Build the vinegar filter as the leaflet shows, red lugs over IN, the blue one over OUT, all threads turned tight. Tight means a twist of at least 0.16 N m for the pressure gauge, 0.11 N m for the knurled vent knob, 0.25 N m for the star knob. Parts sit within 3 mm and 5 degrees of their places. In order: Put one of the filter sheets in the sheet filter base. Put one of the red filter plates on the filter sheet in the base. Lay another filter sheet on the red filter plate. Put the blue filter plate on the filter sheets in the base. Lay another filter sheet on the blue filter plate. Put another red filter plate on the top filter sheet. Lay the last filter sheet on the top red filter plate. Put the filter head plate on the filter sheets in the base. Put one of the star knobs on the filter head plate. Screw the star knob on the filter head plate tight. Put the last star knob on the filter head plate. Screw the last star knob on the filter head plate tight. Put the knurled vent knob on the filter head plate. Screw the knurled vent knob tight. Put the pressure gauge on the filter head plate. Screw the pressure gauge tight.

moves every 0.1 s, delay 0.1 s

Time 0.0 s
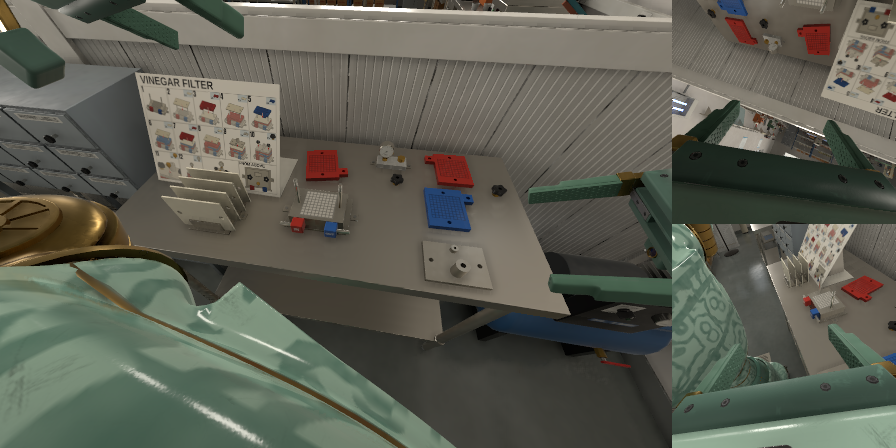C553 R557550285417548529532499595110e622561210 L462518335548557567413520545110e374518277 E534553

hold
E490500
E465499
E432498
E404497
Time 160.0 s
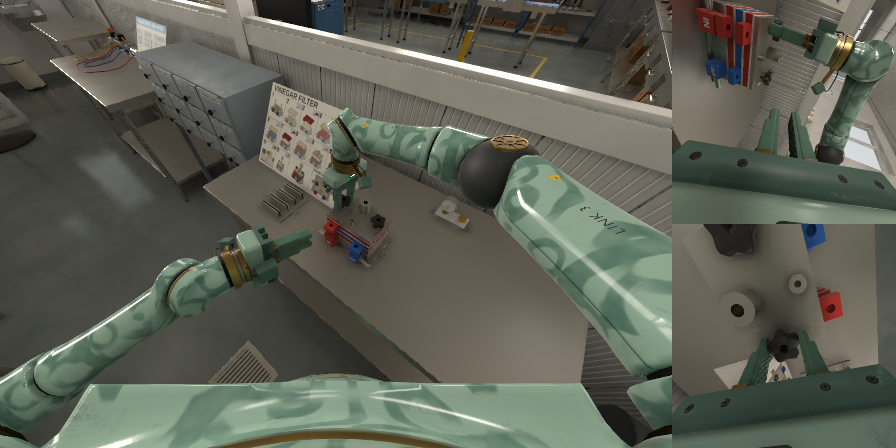C552 R507617361500600500422500438037e554547308 L487594315581518556508402519013e386593240 E500552

hold
hold
hold
R501498500500496500515
R501498500500476500500
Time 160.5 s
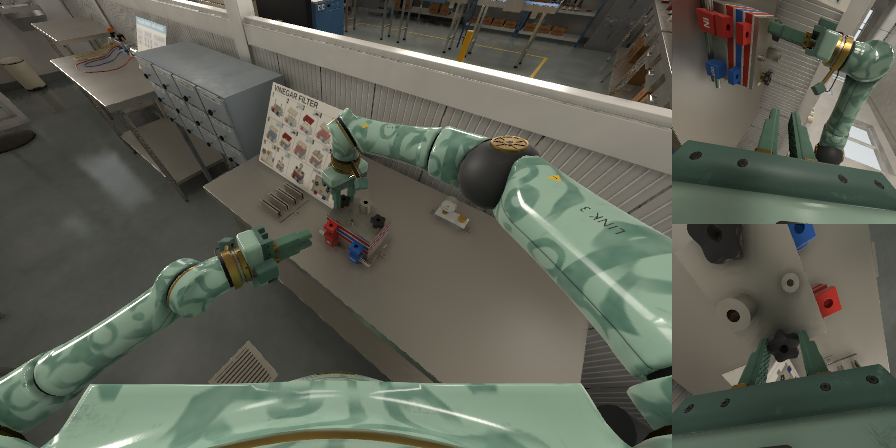C552 R507617361500600500419500442037e554547308 L487594315581518556508402519013e386593240 E500552

R501499500500455500500
R500500499500445500500
R499500499500443500500
R499500499500444500500
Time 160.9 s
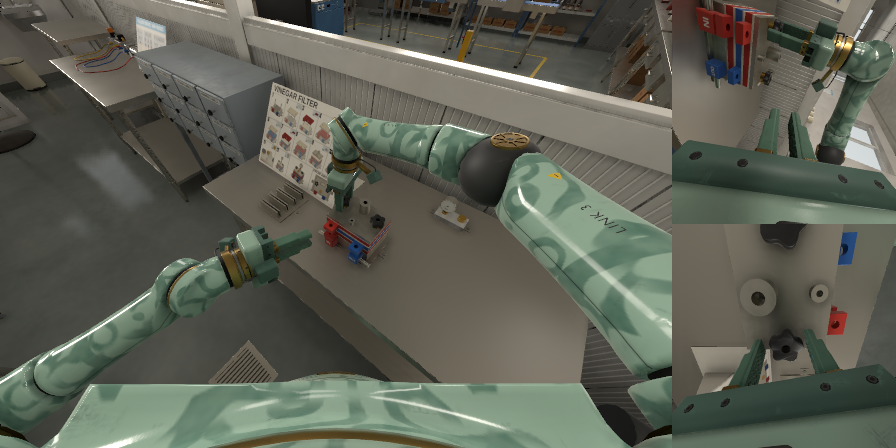C552 R507617361500600500461500408052e554546308 L487594315581518556508402519013e386593240 E500552

R500499500500444500500
R500499500500444500500
R500500499500444500500
R500500499501443500500
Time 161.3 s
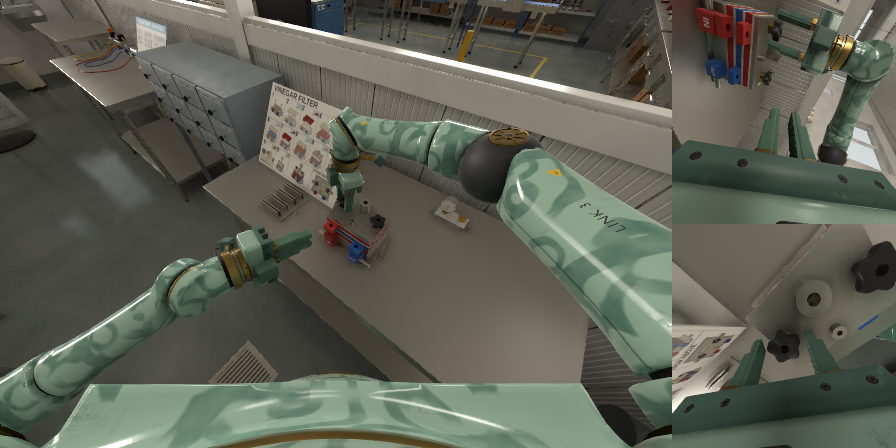C552 R507617361500600500542500409052e553545308 L487594315581518556508402519013e386593240 E500552

R500499500500444500500
R500499500500444500500
R500499500500445500500
R501500500500444500500
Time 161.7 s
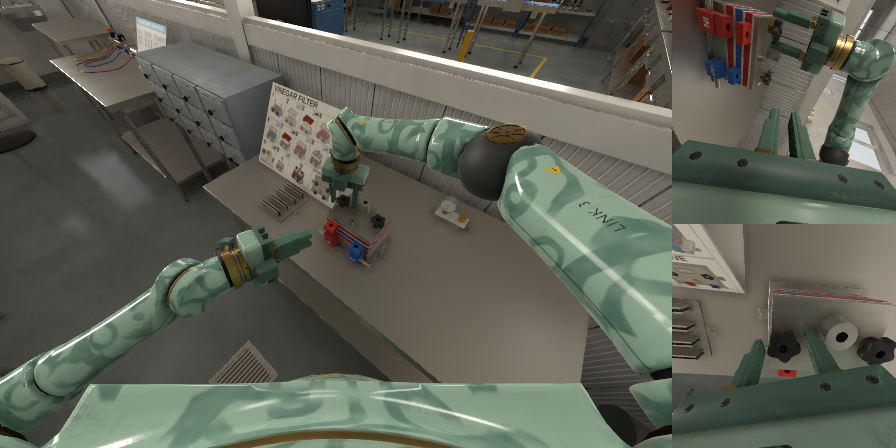C552 R507617361500600500596500471052e553543308 L487594315581518556508402519013e386593240 E500552

R500500499500444500500
R500499499500444501500
R500499500500444501500
R501500500500444500500
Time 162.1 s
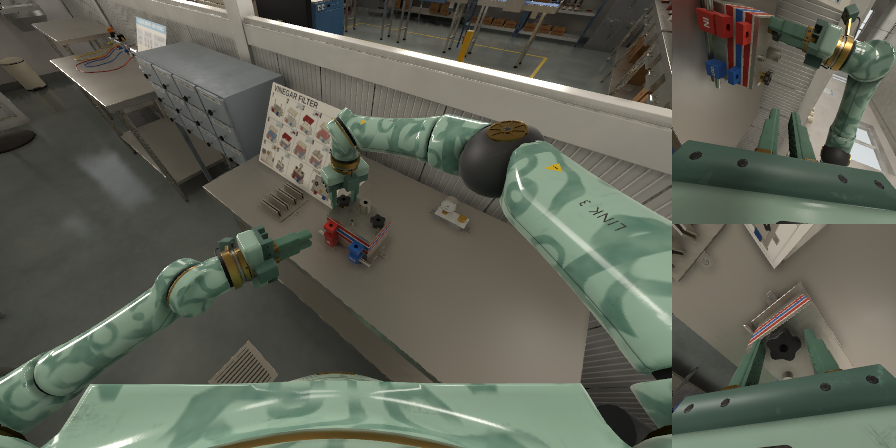C552 R507617361500600500586500552052e553542308 L487594315581518556508402519013e386593240 E500552

R500500500500444500500
R500499499500444500500
R500499499500444500500
R501499500500444500500
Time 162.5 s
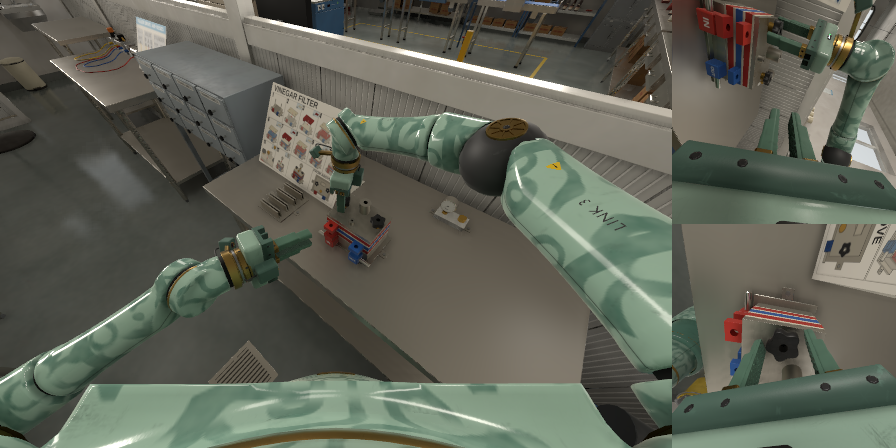C552 R507617361500600500519500598052e552542308 L487594315581518556508402519013e386593240 E500552

R500500500500444500500
R500500500500444500500
R500500499500447500500
R500499499500467500500
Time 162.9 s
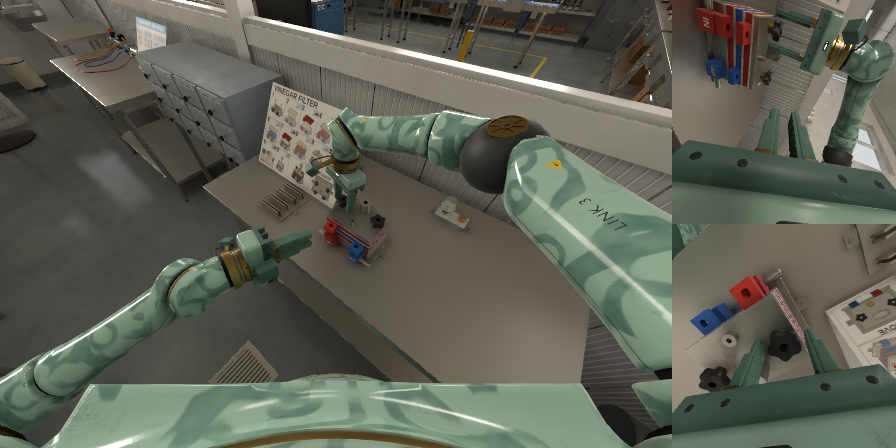C552 R507617361500600500440500580052e552541308 L487594315581518556508402519013e386593240 E500552

hold
hold
hold
R500500500500500500460
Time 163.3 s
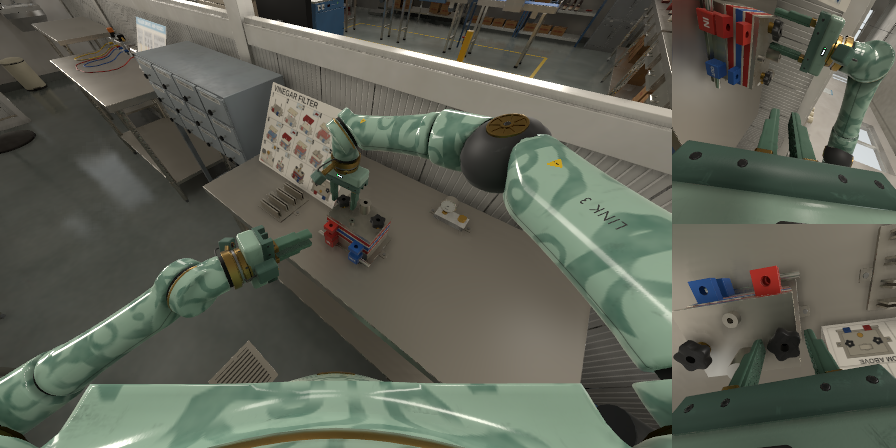C552 R507617361500600500419500559052e552540309 L487594315581518556508402519013e386593240 E500552

R500500500500500500460
R500500499500500500460
R501499499500500500490
R501499499499512500490
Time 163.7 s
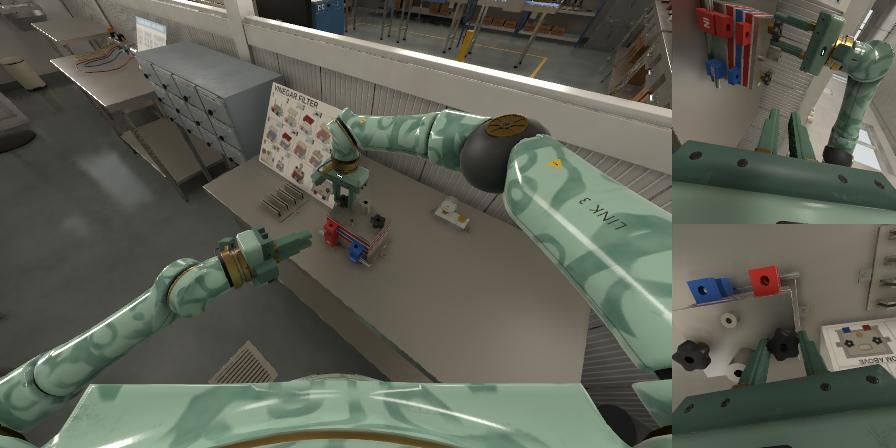C552 R507617361500600501419500559037e552541308 L487594315581518556508402519013e386593240 E500552

R501499499500534500490
R500499499500550500500
R500499499500555500500
R500499499500555500500
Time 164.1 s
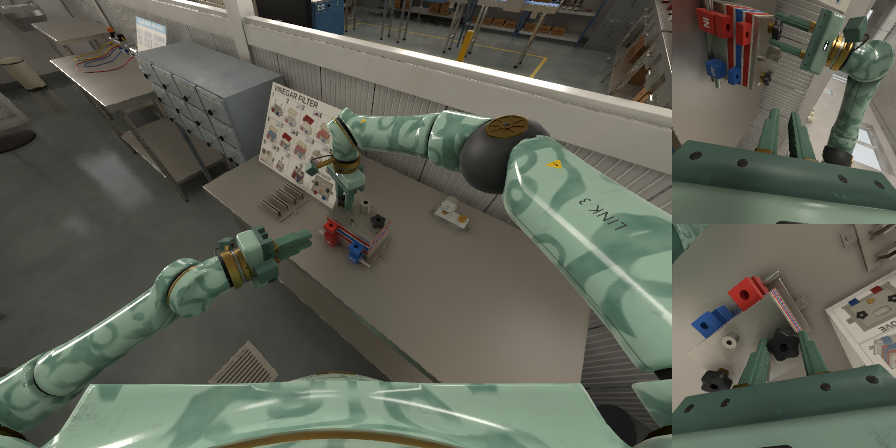C552 R507617361500600500461500592037e552541308 L487594315581518556508402519013e386593240 E500552

R500499499500555500500
R500499500500555500500
R500499500500555500500
R500499500500555500500
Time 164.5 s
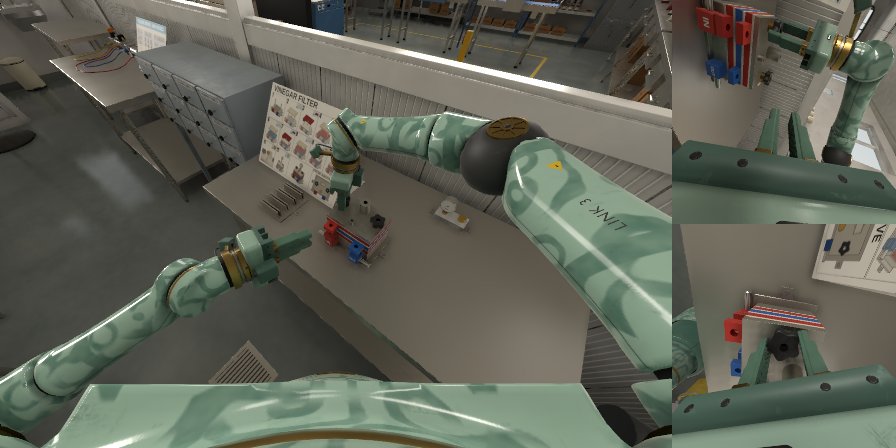C552 R507617361500600500540500592037e552541309 L487594315581518556508402519013e386593240 E500552

R500499500500555500500e502505500
R500499501500555500500
R501499501500555500500
R501499501500548500500
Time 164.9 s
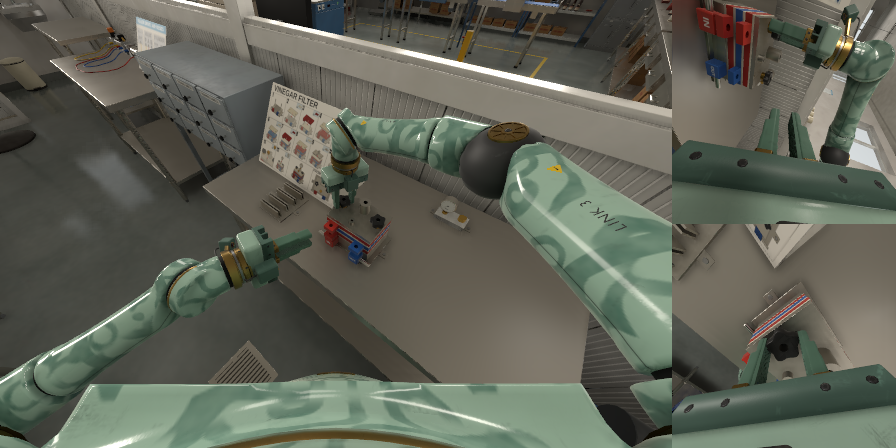C552 R507617361500600500594500534037e553543309 L487594315581518556508402519013e386593240 E500552

R501499501500536500500
R501499501500526500500
R501499501500523500500
R501499501500522500500
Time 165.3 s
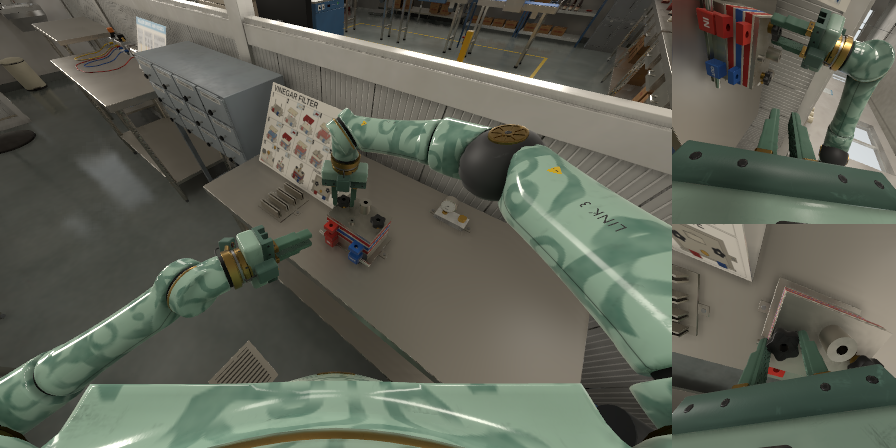C552 R507617361500600500599500483037e553544308 L487594315581518556508402519013e386593240 E500552

R501499501500522500500
R501499501500523500500
R502499501500523500500
R502499501500520499500
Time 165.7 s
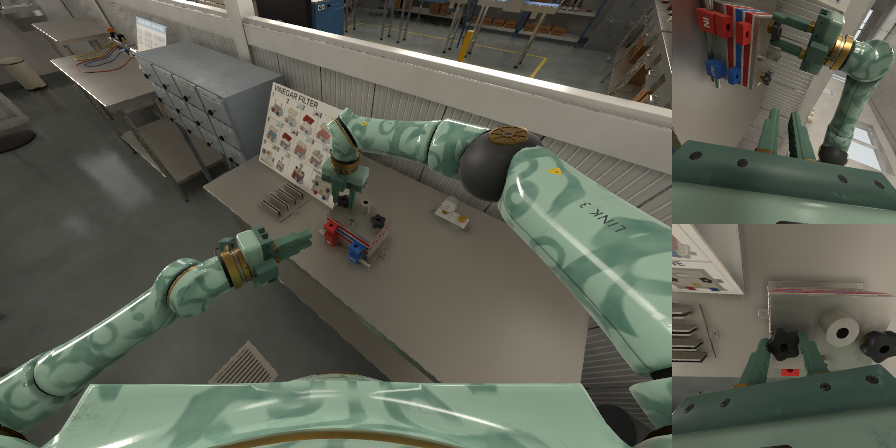C552 R506617361499600500588500452037e553544308 L487594315581518556508402519013e386593240 E500552

R502499501500514499500
R502499501500510499500
R500500500500498500500
hold
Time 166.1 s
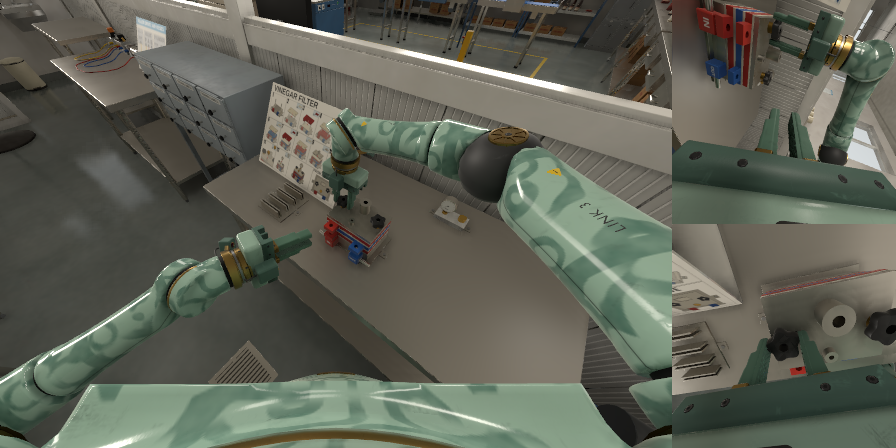C552 R506617361499600500578500437037e553545308 L487594315581518556508402519013e386593240 E500552

hold
hold
hold
R501500500500504500500
R500500499500509500500
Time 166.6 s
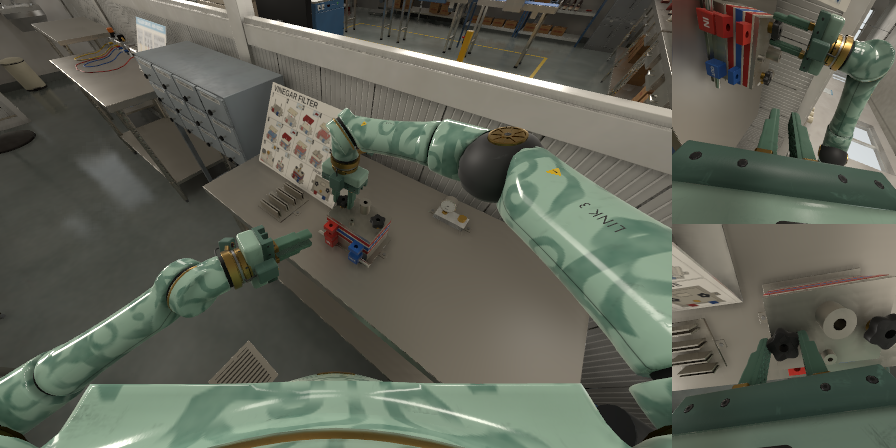C552 R506617361499600500580500441037e553544308 L487594315581518556508402519013e386593240 E500552

R500500499500511500500
R500500499500511500500
R500500499500508500500
hold
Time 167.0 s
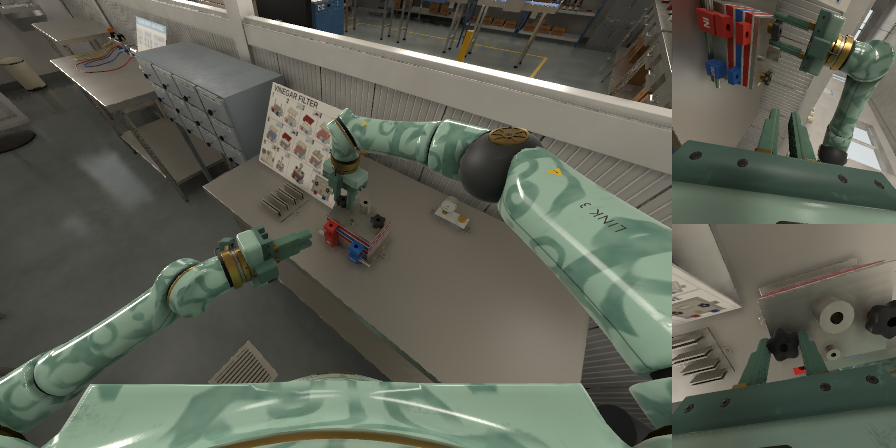C552 R506617361500600500572500431037e553545308 L487594315581518556508402519013e386593240 E500552

hold
R500500499500501500515
hold
hold
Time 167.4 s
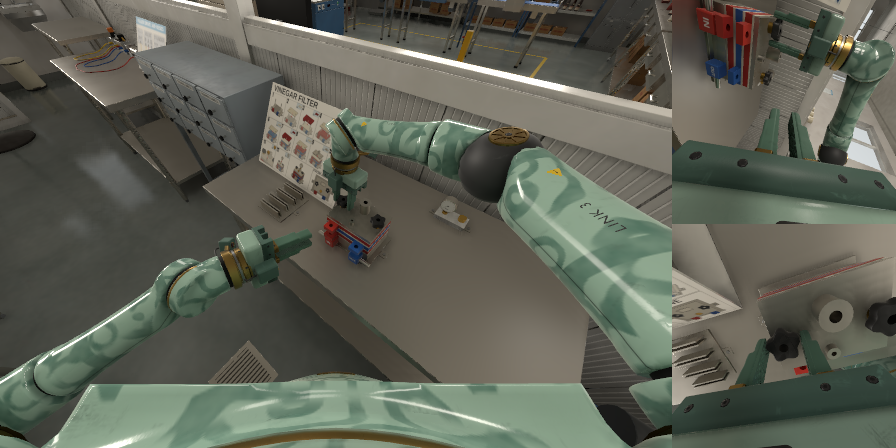C552 R506617361500600500571500430052e553545308 L487594315581518556508402519013e386593240 E500552

R500499500
hold
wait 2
R501495500500500500490
R502490500
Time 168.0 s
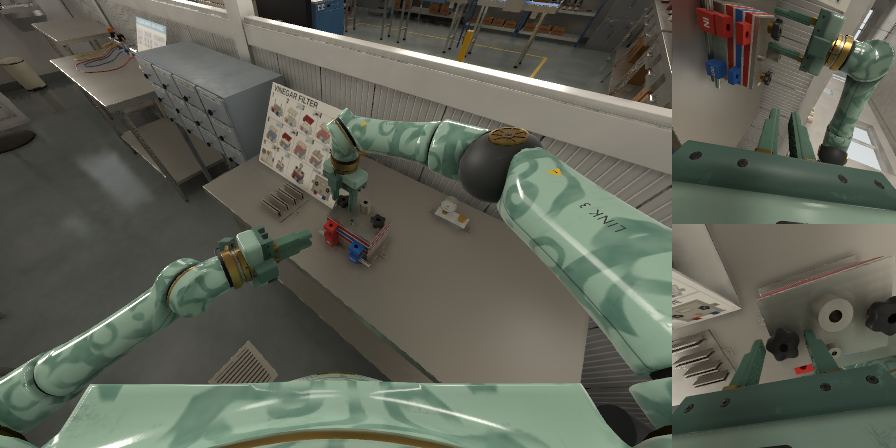C552 R506617361500600500571500429052e553545308 L487594315581518556508402519013e386593240 E500552

R506482502500497500500
R513476504500493501500
R526475508499487501500
R537477512499480501500
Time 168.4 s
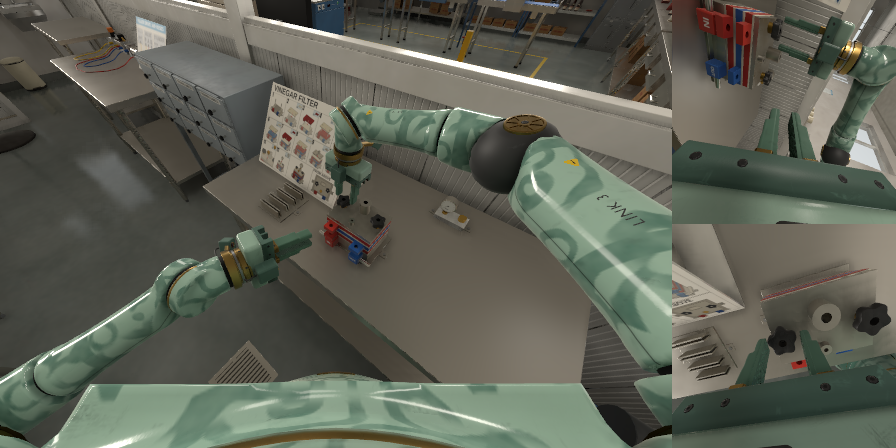C552 R509610362499600500574501433042e557540309 L487594315581518556508402519013e386593240 E500552

R548483514500474501500
R555491514500471501500
R558497512500471501500
R560502510500470500500
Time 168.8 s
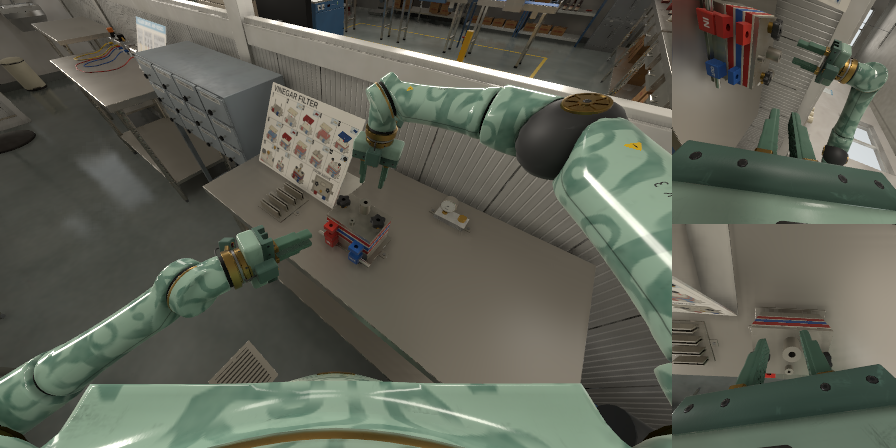C552 R528603367498600499593502463042e569535308 L487594315581518556508402519013e386592240 E500552

R560507507501470500500
R560510504501470500500
R560514501501471500500
R558518499501472500500
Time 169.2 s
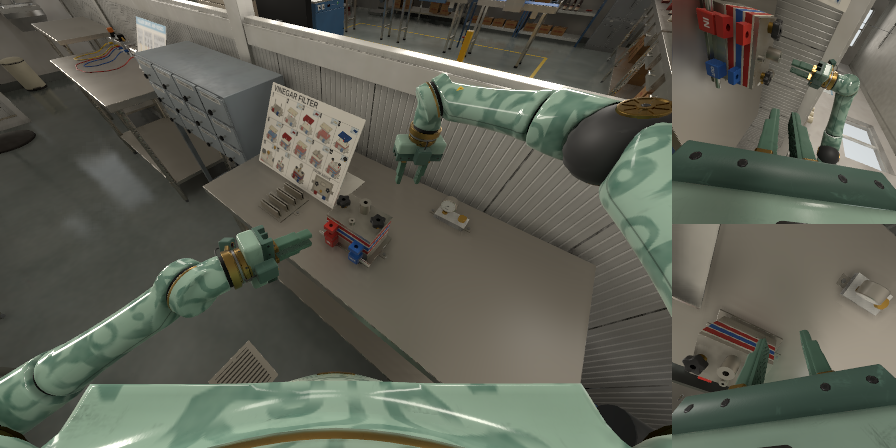C552 R554605370498600499600502507042e583536306 L487594315581518556508402519013e386592240 E500552

R557521497501473500500
R555523494501474499500
R554526492500474499500
R551527491500475499500
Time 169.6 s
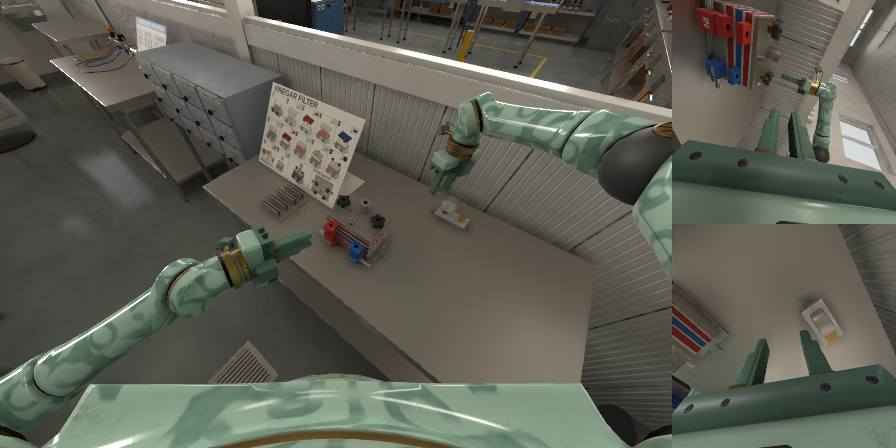C552 R579614369498600500589502546042e595540301 L487594315581518556508402519013e386592240 E500552

R545528491501479499500
R536524492501483499500
R525518494501488499500
R515511496500493499500
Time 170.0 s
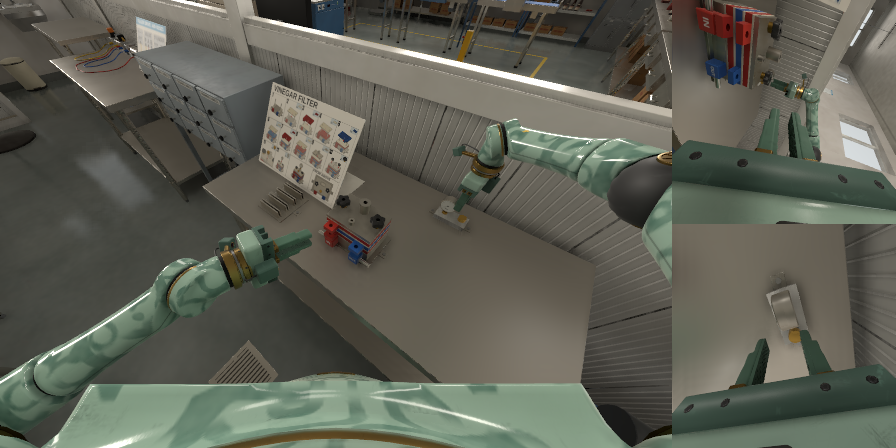C552 R598626365499600500570501572042e600547297 L487594315581518556508402519013e386593240 E500552

R506505498500497500500
hold
hold
hold
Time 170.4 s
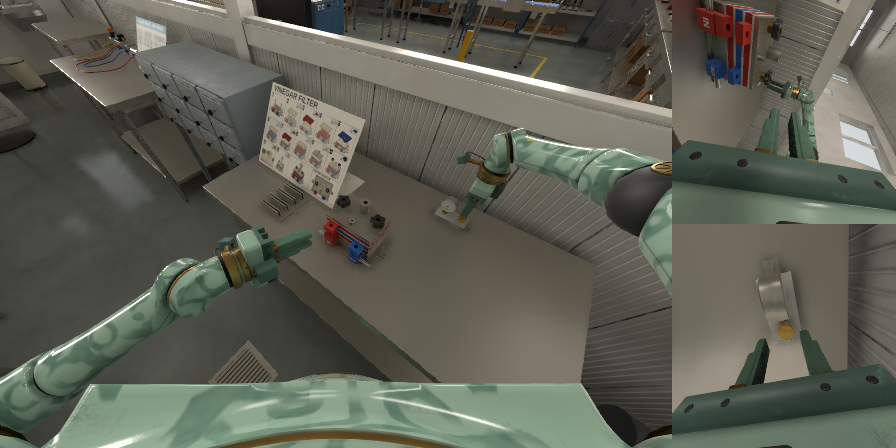C552 R603629364500600500565500576042e601549296 L487594315581518556508402519013e386593240 E500552

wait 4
R500507499
R502516499
R503523499
R502526499
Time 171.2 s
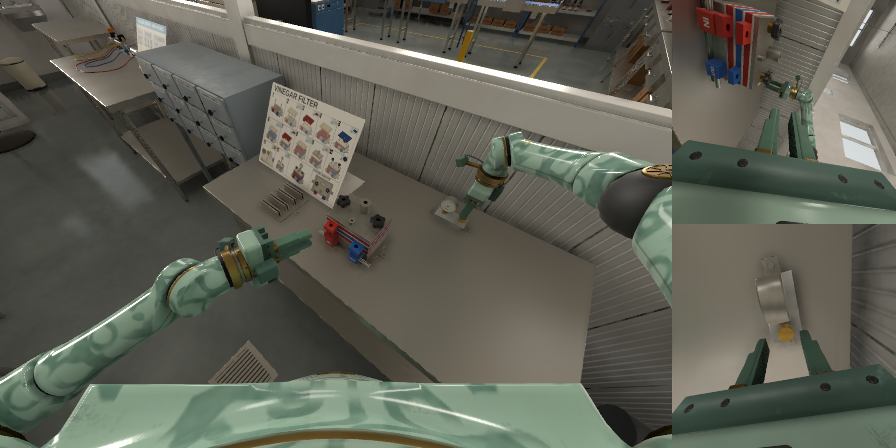C552 R603632364500600500565500576042e599551297 L487594315581518556508402519013e386593240 E500552

R500520500
R500511500
R500504500
hold
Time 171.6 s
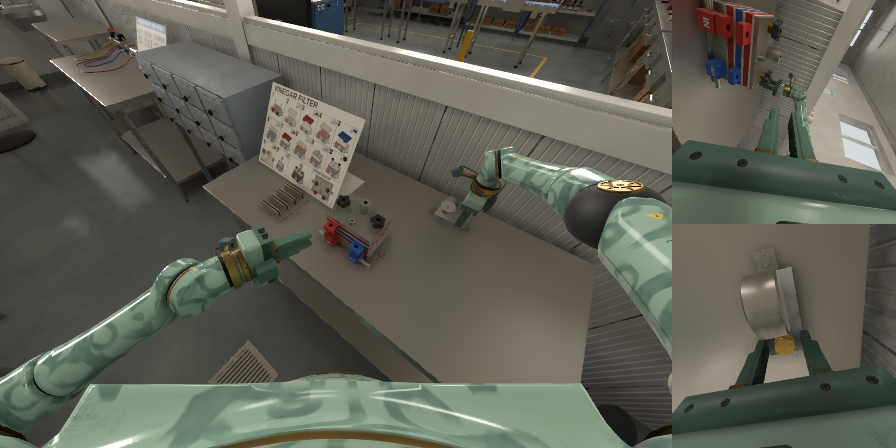C552 R603641364500600500565500576042e594557298 L487594315581518556508402519013e386593240 E500552

hold
R500500500500500500460
R501500499500500500460
R500500499500500500476
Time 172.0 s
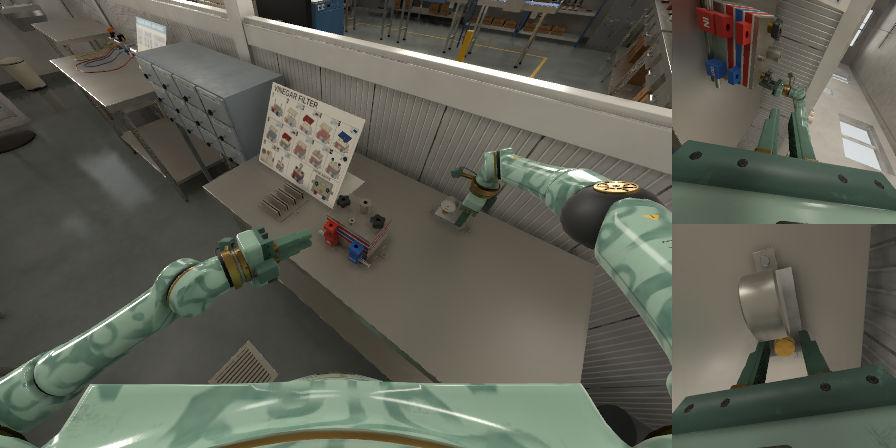C552 R603641364500600500565500576025e593558298 L487594315581518556508402519013e386593240 E500552

hold
hold
hold
R500496500
R500492500
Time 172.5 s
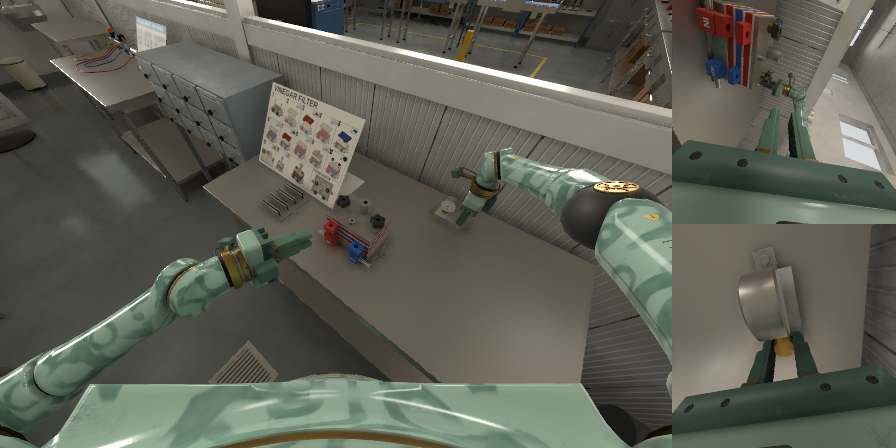C552 R603641364500600500565500576024e594558298 L487594315581518556508402519013e386593240 E500552

R499483499500498500500
R497473499500494500500
R492462498500488500500
R485455497500481500500
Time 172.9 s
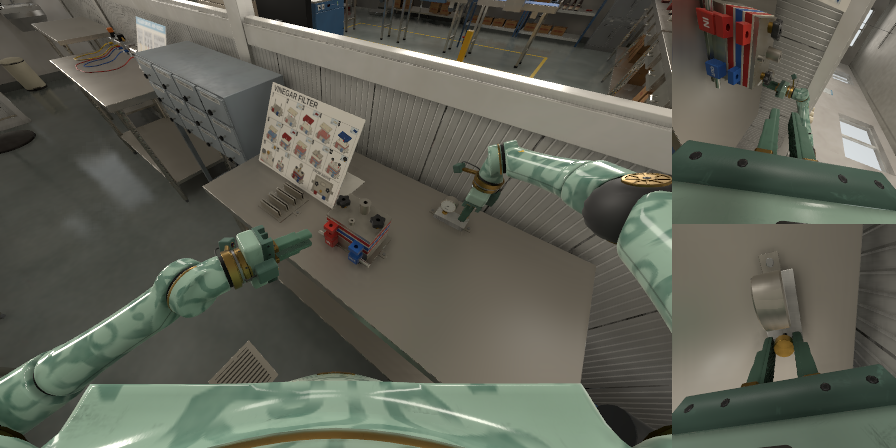C552 R603635364500600500562500579024e599552297 L487594315581518556508402519013e386593240 E500552

R477451495499474500500
R469450493499470500500
R460453492499467500500
R454459491499466501500
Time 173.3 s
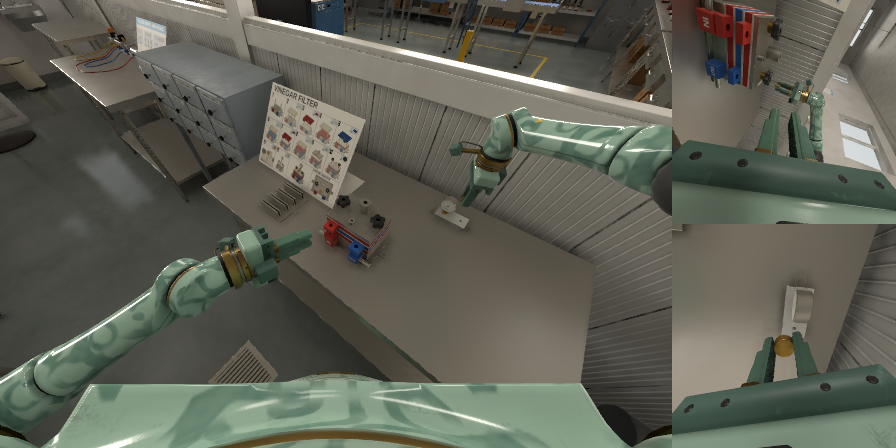C552 R593615362501600501531499595024e606538294 L487594315581518556508402519013e386592240 E500552

R449466491499466501500
R445471490499467500500
R442476490499467500500
R440481489500467500500
